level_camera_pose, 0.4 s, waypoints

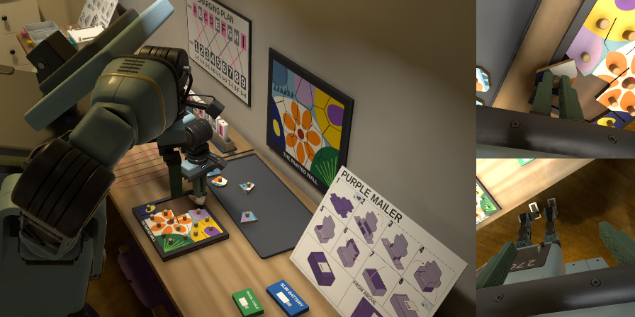R -124 580 848, 0 100 0, 22 0 -97, 110. L -120 1006 1366, 1 100 1, -72 1 -70, 11. Base. Camera 1873, 0 54 84, 100 0 0
R469645462500600500522500403110 L470751591501600501428501430011 B500500500

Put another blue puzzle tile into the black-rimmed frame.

L454751590500600501497501400007
